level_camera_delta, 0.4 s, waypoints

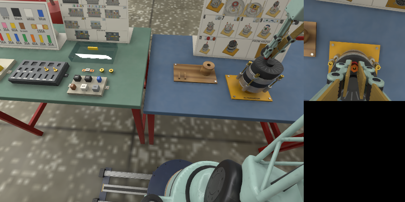R 563 424 533, 0 100 1, 99 0 -14, 15. Base. Camera 1443, 0 85 53, 100 0 0

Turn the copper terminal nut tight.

R500499500501522500515 B500500500
